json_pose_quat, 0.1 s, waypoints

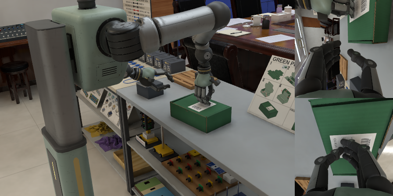R 563 -50 97, 5 1 -100, -100 -8 -5, 0, tips 0 -9 143, 23 1 146, 0 6 146, -23 1 146. L 460 104 174, 87 -29 -39, -38 8 -92, 18, tips 0 18 145, 23 -16 146, 0 -17 147, -23 -16 146. Base. Camera -418 -1166 738, 47 79 -38, 84 -53 -7
{"right": {"position": [0.563, -0.050, 0.097], "rotation": [0.021, -0.734, 0.679, -0.016], "gripper": 0.000, "thumb": [0.000, -0.009, 0.143], "index": [0.023, 0.001, 0.146], "middle": [0.000, 0.006, 0.146], "ring": [-0.023, 0.001, 0.146]}, "left": {"position": [0.460, 0.104, 0.174], "rotation": [0.312, -0.502, 0.666, -0.456], "gripper": 0.018, "thumb": [0.000, 0.018, 0.145], "index": [0.023, -0.016, 0.146], "middle": [0.000, -0.017, 0.147], "ring": [-0.023, -0.016, 0.146]}, "base": [0.000, 0.000, 0.000]}

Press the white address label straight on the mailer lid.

{"right": {"position": [0.544, -0.051, 0.103], "rotation": [0.021, -0.734, 0.678, -0.015], "gripper": 0.001, "thumb": [0.000, -0.006, 0.143], "index": [0.023, 0.001, 0.145], "middle": [0.000, 0.004, 0.146], "ring": [-0.023, 0.001, 0.145]}, "left": {"position": [0.479, 0.169, 0.179], "rotation": [0.290, -0.451, 0.715, -0.448], "gripper": 0.017, "ring": [-0.023, -0.016, 0.147]}}
